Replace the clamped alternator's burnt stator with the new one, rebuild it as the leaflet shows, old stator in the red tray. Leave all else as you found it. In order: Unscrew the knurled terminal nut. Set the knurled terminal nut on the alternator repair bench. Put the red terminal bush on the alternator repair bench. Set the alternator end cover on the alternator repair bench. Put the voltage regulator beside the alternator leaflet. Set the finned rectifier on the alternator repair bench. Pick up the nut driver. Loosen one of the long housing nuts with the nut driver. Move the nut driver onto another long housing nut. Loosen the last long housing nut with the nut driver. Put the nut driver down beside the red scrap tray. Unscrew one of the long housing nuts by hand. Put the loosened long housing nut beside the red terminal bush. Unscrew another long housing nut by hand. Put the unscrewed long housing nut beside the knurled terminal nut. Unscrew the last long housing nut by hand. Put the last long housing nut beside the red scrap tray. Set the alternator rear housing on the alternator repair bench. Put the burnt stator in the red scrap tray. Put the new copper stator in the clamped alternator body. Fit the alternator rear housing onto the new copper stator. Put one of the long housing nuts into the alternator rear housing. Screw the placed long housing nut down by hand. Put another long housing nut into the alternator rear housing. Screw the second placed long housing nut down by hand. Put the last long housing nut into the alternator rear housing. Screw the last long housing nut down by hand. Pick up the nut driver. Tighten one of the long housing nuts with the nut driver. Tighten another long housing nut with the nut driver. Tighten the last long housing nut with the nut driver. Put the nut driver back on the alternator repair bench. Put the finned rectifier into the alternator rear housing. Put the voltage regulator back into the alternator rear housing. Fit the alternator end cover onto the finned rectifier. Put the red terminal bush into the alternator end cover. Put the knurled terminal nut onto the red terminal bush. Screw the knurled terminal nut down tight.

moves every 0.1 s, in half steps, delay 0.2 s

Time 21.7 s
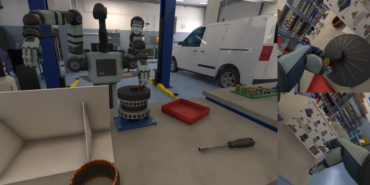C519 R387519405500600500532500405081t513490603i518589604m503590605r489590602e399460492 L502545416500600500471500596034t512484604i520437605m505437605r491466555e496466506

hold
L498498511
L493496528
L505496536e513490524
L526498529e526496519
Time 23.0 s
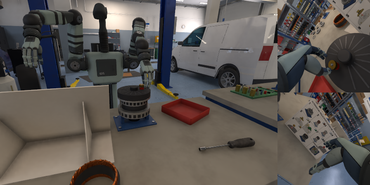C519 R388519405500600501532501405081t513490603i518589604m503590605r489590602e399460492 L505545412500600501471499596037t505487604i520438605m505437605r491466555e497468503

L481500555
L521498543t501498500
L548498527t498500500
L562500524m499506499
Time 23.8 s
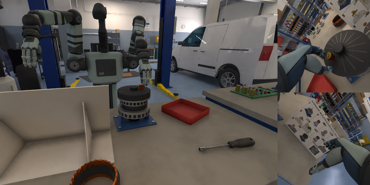C519 R387519405500600501532500405081t513490603i518589604m503590605r489590602e399460492 L506545421500600500471500596036t513484605i521433605m505437605r491466555e500465510

L459500478m500498500
L452496487
L449496509t508497500
L453498540t512492500
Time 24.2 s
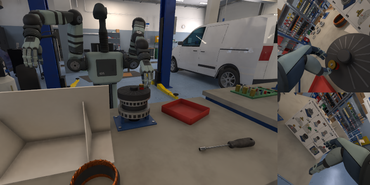C519 R388519405500600501532501405081t513490603i518589604m503590605r489590602e399460492 L505545413500600501471499596037t505487604i520437605m505438605r491466555e497468503

L481500555
L519498543t501499500
L547498529t498501500
L562500524m499507499
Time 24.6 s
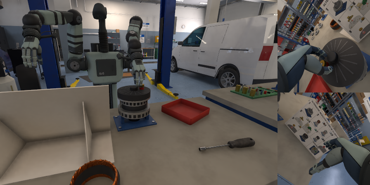C519 R387520405500600501532500405081t513490603i518589604m503590605r489590602e399460492 L497545418500600500471500596035t515484604i520437605m505436605r491466555e494465508

L556500505m498511499
L542502467i497508500
L511498447m500501500
L477500458i500501500m501499500
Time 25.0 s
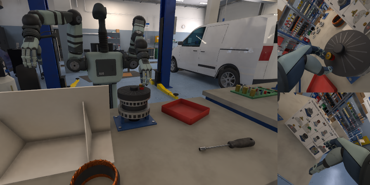C519 R387520405500600501532501405081t513490603i518589604m503590605r489590602e399460492 L505544421500600500471500596039t513484604i522430606m505435605r491466555e499465510

L457498478
L451496488m500499500
L449498509t508496501
L455500540t511492501
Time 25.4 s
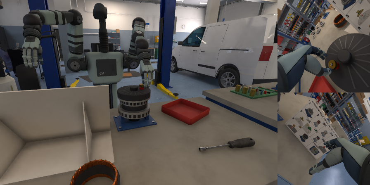C519 R388519405500600501532501405081t513490603i518589604m503590605r489590602e399460492 L505545413500600501471499596037t506488604i520437605m506438605r491466555e497468503

L483500555t505495500
L519498545t500499500
L547498529
L562500524
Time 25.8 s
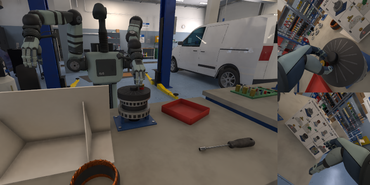C519 R387520405500600501532501405081t513490603i518589604m503590605r489590602e399460492 L497544418500600500471500596035t514484605i520437605m505436605r491466555e494465508

L556500505m498511498
L540500467
L509498445i499504500m500501500
L477500458
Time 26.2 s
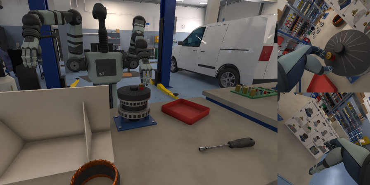C519 R387519405500600501532500405081t513490603i518589604m503590605r489590602e399460492 L506544421500600500471500596036t513484605i521434606m505436605r491466555e499465511

L465500489
L472500522i500499500m500499500
L482500530t505497500i500499500
L494500520
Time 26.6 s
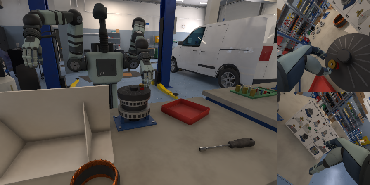C519 R388520405500600501532501405081t513490603i518589604m503590605r489590602e399460492 L505545413500600501471499596037t508487604i520438606m505438605r491466555e498468504

hold
hold
hold
hold
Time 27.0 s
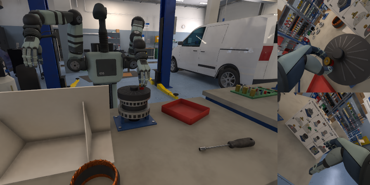C519 R387519405500600500532500405081t513490603i518589604m503590605r489590602e399460492 L503545417500600500471500596035t513485605i520437606m505437605r491466555e497466507

hold
hold
L498500500
Lt500498500i500502500m500501500
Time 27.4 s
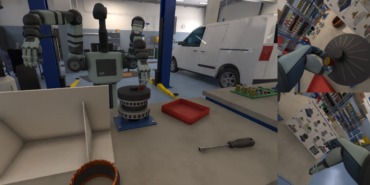C519 R387519405500600500532500405081t513490603i518589604m503590605r489590602e399460492 L503545417500600500471500596035t513485605i520437606m505437605r491466555e497466507

Lt500495500i500506500m500505500
L498498502
Lt500495500i500506500m500505500
Lt500496500i500506500m500505500
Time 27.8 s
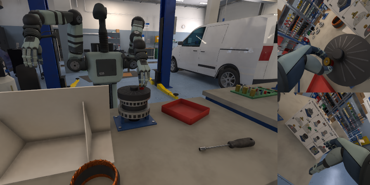C519 R387519405500600500532500405081t513490603i518589604m503590605r489590602e399460492 L503545417500600500471500596032t513483605i520439606m505438605r491466555e497466506

Lt500496500i500506500m500505500
Lt500496500i500501500m500502500
Lt500499500i500503499
Lt500495499i499505499m500502499r500500499
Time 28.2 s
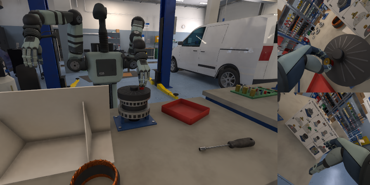C519 R387519405500600501532500405081t513490603i518589604m503590605r489590602e399460492 L502545416500600500471500596021t513478605i520445606m505444605r491466555e497466506

Lt500491497i499507498m500505498r500500497
L501500504500508500500t501489497i499508498m500506498
L501500504500544500500
L501500504500584500500r500500498
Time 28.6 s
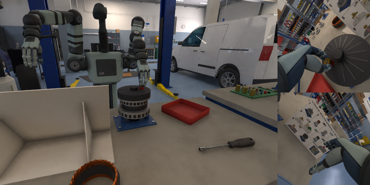C519 R387519405500600501532500405081t513490603i518589604m503590605r489590602e399460492 L502545416500600500471500596019t513477605i520446606m505444605r491466554e497466506

L501500504500606500500r500500498
L501500504498612500500r500500498
L501498504498612500500
L501498504500596498500r500499498
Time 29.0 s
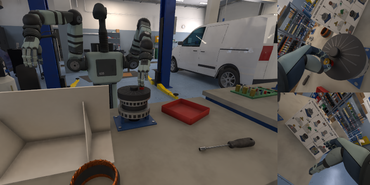C519 R387519405500600500532500405081t513490603i518589604m503590605r489590602e399460492 L502545417500600501511499599018t512476604i520446606m505445605r491466552e508469507

L501500504500522498500
L499498504500440500500
L499498504500396502500r500499498
L498498502500388502500
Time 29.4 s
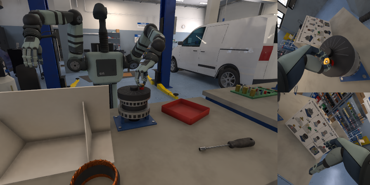C519 R388519405500600501532500405081t513490603i518589604m503590605r489590602e399460492 L502545416500600500573500569018t513476604i520446606m505445605r491465550e517476502

L500500502500388500500e424470507
L500500502500388500500
L500500502500388500500
L498498502500394498500
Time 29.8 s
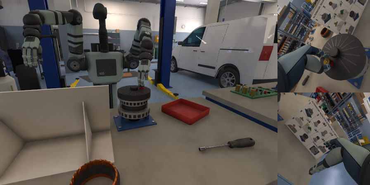C519 R387519406500600500532500405081t513490603i518589604m503590605r489590602e399460492 L502545417499600501511499599018t512476604i521446606m505444605r491464547e505468508

L498498502498430498500
Lt503490498
hold
hold
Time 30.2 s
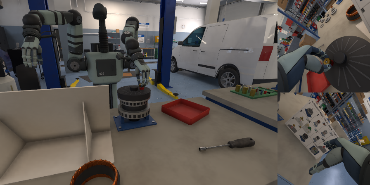C519 R387519405500600501532500405081t513490603i518589604m503590605r489590602e399460492 L502545416500600501440500580018t512476604i521446606m505445605r491464547e488468503

L501480504
L505462505
L528458519500506500500
L554468536500516500500
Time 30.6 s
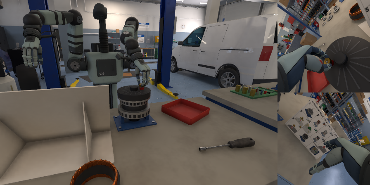C519 R388519405500600501532500405081t513490603i518589604m503590605r489590602e399460492 L502544417500600500436500577018t514476605i521446606m505445605r491464547e487467503

L572496544500524500500
L574528544500528500500t500490496
L560562533500528500500
L539584523500528500500
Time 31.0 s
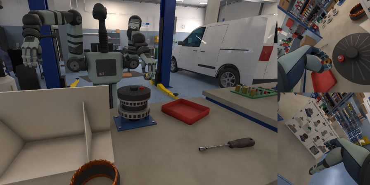C519 R387519405500600500532500405081t513490603i518589604m503590605r489590602e399460492 L512538422500600500444500583018t514476605i521446606m505445605r491464547e494464511

L521598514500526500500
L515602511500524500500
L512602510500522500500
L512602510498522500500
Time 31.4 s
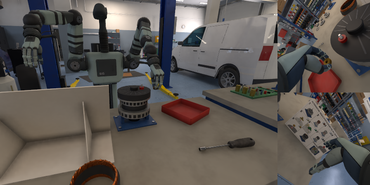C519 R388519405500600501532500405081t513490603i518589604m503590605r489590602e399460492 L521554427500600500462500593018t513476604i520447606m505445605r491464547e508467511

L512600508498524500500
L512598508500522500500
L507580505500514498500
L503560504
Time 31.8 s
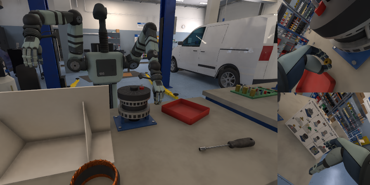C519 R387519405500600500532500405081t513490603i518589604m503590605r489590602e399460492 L524574429500600500476500597018t513476604i520447606m505445605r491464547e518476503

L498540502498502500500
L498528502t501492498i499505498m500503498
L498514502t500497500i500502500m500501500
Lt500501500i500499500m500499500
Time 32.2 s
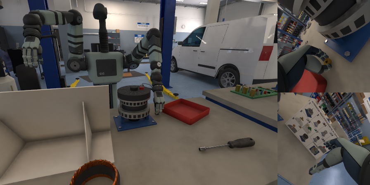C519 R388519405500600501532500405081t513490603i518589604m503590605r489590602e399460492 L525590429500600500485500599018t513476604i520447606m505445605r491464547e523485497

hold
Li500499500m500499500
Lt500501500i500498500m500499500
Lt500503500i500496500m500496500
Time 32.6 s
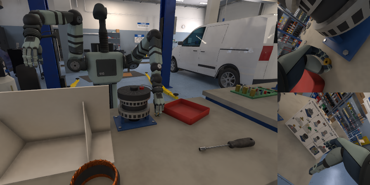C519 R387519406500600500532500405081t513490603i518589604m503590605r489590602e399460492 L525592429500600499485501599020t513478604i521446606m505445605r491464547e523486496

Lt500507500i500490500m500493500r500501502
Lt500511500i499486499m500492500r500501504
Lt500511500i499487499r500502505
Lt500509500i499493499r500501505
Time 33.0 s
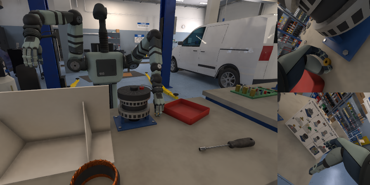C519 R387519405500600500532500405081t513490603i518589604m503590605r489590602e399460492 L525592429500600500485500599030t513482604i520440605m505439605r491465548e523486496

Lt499506500i500501500r500501504
Lt499500501i500501501r500500503
hold
Lt500492500i500501500m500502500
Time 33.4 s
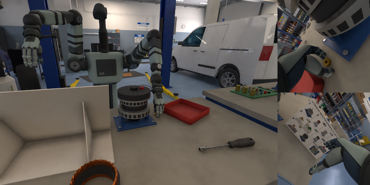C519 R387519405500600500532500405081t513490603i518589604m503590605r489590602e399460492 L525592429500600500485500599046t513492604i520432605m505435605r491467554e523486496

Lt500488499i500504500m500504499r500500498
Lt501485498i500505499m500505499
L500498500t501488498i500506499m500504499r500500497
L500478500t500504501i501500500m500497501r500500502
L498454500t499505501i500500501m500498501
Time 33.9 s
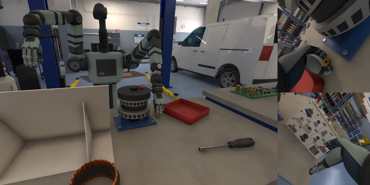C519 R387519405500600500532500405081t513490603i518589604m503590605r489590602e399460492 L525592430500600500485500599032t513482604i520435605m505439604r491466554e523486496

L494426501500498500500i500501501
L492408500500496500500
L489400498500494500500
L489398496500494500500
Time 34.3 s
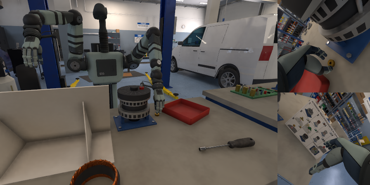C519 R388519405500600501532500405081t513490603i518589604m503590605r489590602e399460492 L525584429500600500485500599033t513483604i520437605m505438605r491466555e521481500

L489398494500494500500e472460541
L489398494502492500500e471464539
L484398493500492500500
L480400492500492500500
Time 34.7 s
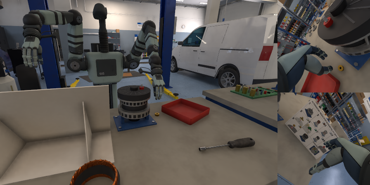C519 R387519405500600500532500405081t513490603i518589604m503590605r489590602e399460492 L523563428500600500480500598032t512483604i520439606m505438605r491466556e515471509

L466406484500492500500
L454420475500490500500
L440456465500490500500
L431492461500492500500
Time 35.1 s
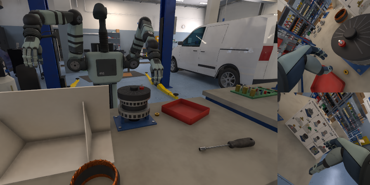C519 R388519405500600500532500405081t513490603i518589604m503590605r489590602e399460492 L518542426500600500474500597032t512483604i520439606m505438605r491466556e507465516

L440510467
L459510478500498500500
L480506492500498500500
hold
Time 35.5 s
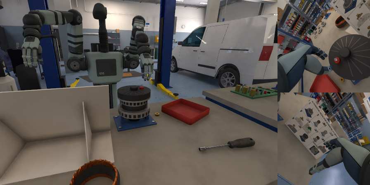C519 R387519405500600500532500405081t513490603i518589604m503590605r489590602e399460492 L506537419500600500469500595032t512483604i520439606m505438605r491466556e497464510

hold
hold
hold
L500514500
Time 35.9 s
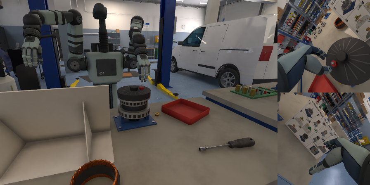C519 R387519405500600500532500405081t513490603i518589604m503590605r489590602e399460492 L503539417500600500468500595032t512483604i520439606m505438605r491466556e496465509

L498528500
L498536502
L498534502
L500530502
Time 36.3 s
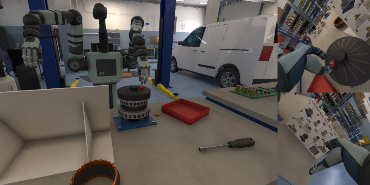C519 R387519405500600500532500405081t513490603i518589604m503590605r489590602e399460492 L503542416500600500468500595032t512483604i520439606m505438605r491466556e496466507

L500524502
L501514504
hold
hold
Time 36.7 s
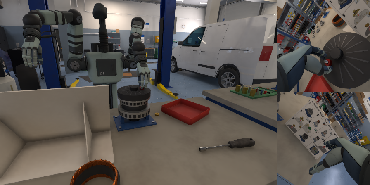C519 R387519405500600501532500405081t513490603i518589604m503590605r489590602e399460492 L502548416500600500468500595032t512483604i520439606m505438605r491466556e497467505

Lt500499500i500502500m500501500
Lt500495500i500506500m500505500
hold
Li500506500m500505500
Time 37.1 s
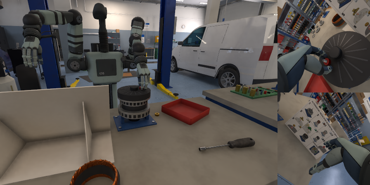C519 R387519405500600500532500405081t513490603i518589604m503590605r489590602e399460492 L502549417500600500468500595032t512483604i520439606m505438605r491466556e497467505

Lt500497500i500506500m500505500
Lt500497500i500506500m500505500
Lt500497500i500506499m500505500
Lt500496500i500501499m500505500
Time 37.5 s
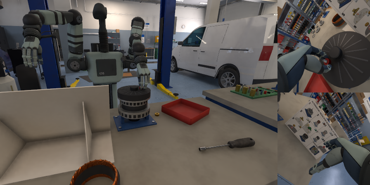C519 R387519405500600500532500405081t513490603i518589604m503590605r489590602e399460492 L502549417500600500468500595020t513478604i520446606m505444605r491466556e497467505

Lt500498499i499503499m500501499
Lt501494498i499505498m500502498r500500498
Li499506499
Lt500496499i499505499r500500497
hold
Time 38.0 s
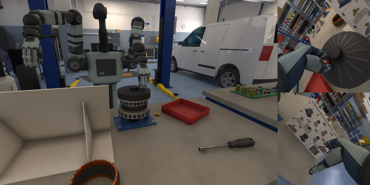C519 R387519405500600501532500405081t513490603i518589604m503590605r489590602e399460492 L502549416500600500468500595016t513476604i520448605m505447605r491466555e497467505

Lt500496499r500500498
Lt500495499r500500498
L500496502r500500498
L500478502r500500498
L501458506r500499498
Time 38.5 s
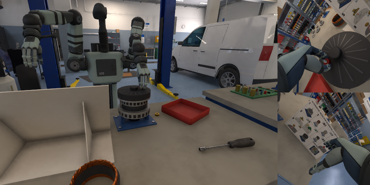C519 R387519405500600501532500405081t513490603i518589604m503590605r489590602e399460492 L502549416500600500468500595015t513476604i520449606m505447605r491466552e497467504

L499444515500498500500t501494499
L500442531500494500500r500499499
L498454562500488500500i499505498m500504499r500499499
L500476588500482500500t501493498i499506498
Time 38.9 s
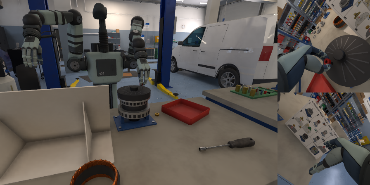C519 R387519405500600501532500405081t513490603i518589604m503590605r489590602e399460492 L502542417500600500467500595015t512476604i520449606m505447605r491465549e496465508

L499508594500478500500r500499499
L499540586500476500500t501492498i500505499r500499499e518492539
L500572561500474500500e538508498
L500592541500474502500e533516463
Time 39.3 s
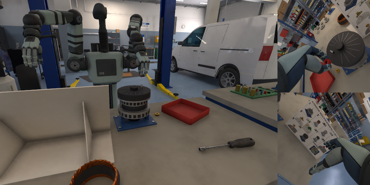C519 R387519405500600500532500405081t513490603i518589604m503590605r489590602e399460492 L503536430500600500458500591015t512476604i520450605m506448605r491464548e493460522

L501602526502476502500e506520442
L499602523502478500500e489522429
L498602521500478498500
L498602519500480500500
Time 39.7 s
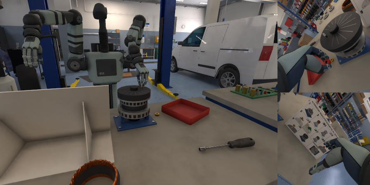C519 R388519405500600501532500405081t513490603i518589604m503590605r489590602e399460492 L503554443499600500441500581015t512476604i521450606m506448605r491464548e499462517

L499604516500480500500
L501600516500480500500
L502582512500486500500
L499562506
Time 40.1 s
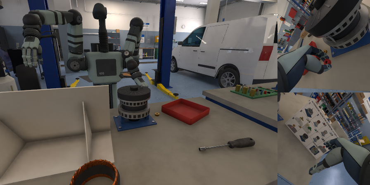C519 R387519405500600500532500405081t513490603i518589604m503590605r489590602e399460492 L502576446500600500429500571015t512476604i521450606m506448605r491464548e494470499

L499544504
L501528504t501494499i499504499
L502514502t500498500i500501500m500501500
L500506502t501500500i500499500m500499500
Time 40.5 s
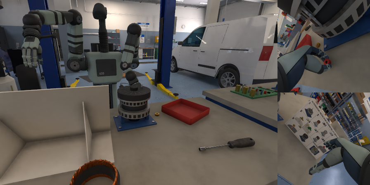C519 R387519405500600500532500405081t513490603i518589604m503590605r489590602e399460492 L502591448500600501425499567015t512476604i521450606m506448605r491464548e491479488

L500506502500500500500t500500499i500498500
L500506502t500501500i500497500m500498500
hold
Lt501503500i500494501m500496500
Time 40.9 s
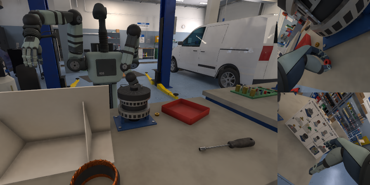C519 R387519406500600500532500405081t513490603i518589604m503590605r489590602e399460492 L502592448500600500425500566016t512478604i520451605m506447605r491464548e491480487

Lt501508500i500489500m500492500r500501502
Lt501512500i500483500m500491500r500501504
Lt501512501i500482500m500492501r500501504
Lt501511501i500487500m500494501r500501504
